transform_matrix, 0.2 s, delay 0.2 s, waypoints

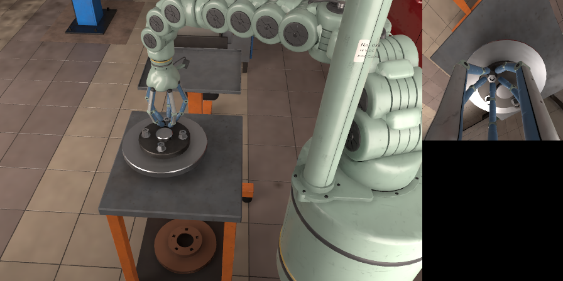R 406 469 101, 0 0 -100, -100 6 0, 28, tips 0 -20 191, 19 -6 192, 12 16 192, -12 16 192, -19 -6 192. Camera -503 277 870, 73 4 -68, 7 -100 0
matrix: -0.056 -0.998 0.001 0.406 -0.998 0.056 0.001 0.469 -0.001 -0.001 -1.000 0.101; gripper: 0.028; thumb: 0.000 -0.020 0.191; index: 0.019 -0.006 0.192; middle: 0.012 0.016 0.192; ring: -0.012 0.016 0.192; little: -0.019 -0.006 0.192

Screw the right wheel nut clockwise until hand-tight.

matrix: -0.116 -0.993 0.001 0.405 -0.993 0.116 0.001 0.469 -0.001 0.000 -1.000 0.101; gripper: 0.014; thumb: 0.000 -0.013 0.191; index: 0.011 -0.003 0.192; middle: 0.007 0.010 0.192; ring: -0.009 0.013 0.191; little: -0.012 -0.004 0.192
